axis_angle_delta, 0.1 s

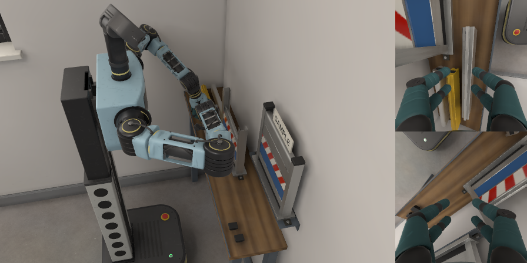R 398 -84 211, 29 -1 -96, 60 78 17, 39, tips 19 -28 131, 19 27 131, -19 27 131, -19 -27 131. L 399 257 103, 33 0 -94, -94 1 -33, 37, tips 19 27 131, 19 -27 131, -19 -27 131, -19 27 131. Base. Camera 125 -1087 1309, 12 71 -69, 98 -19 -1

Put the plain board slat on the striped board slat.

right position: -0.6 -4.2 -0.3; rotation: -0.33 -0.03 0.94 12.2; thumb: 0.0 0.0 0.0; index: 0.0 -0.1 0.0; middle: 0.0 0.0 0.0; ring: 0.0 0.0 0.0
left position: 0.0 0.0 0.0; gripper: 3.8; thumb: 0.0 -0.1 0.0; index: 0.0 -0.1 0.0; middle: 0.0 0.1 0.0; ring: 0.0 0.0 0.0
base: 0.0 0.0 0.0
